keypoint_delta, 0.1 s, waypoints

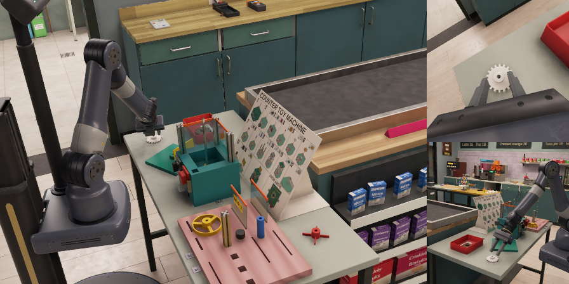R -323 980 1822, -6 76 64, 100 0 10, 42. Base. Camera 1805, -4 50 87, 100 7 0

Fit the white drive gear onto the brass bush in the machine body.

B500500501
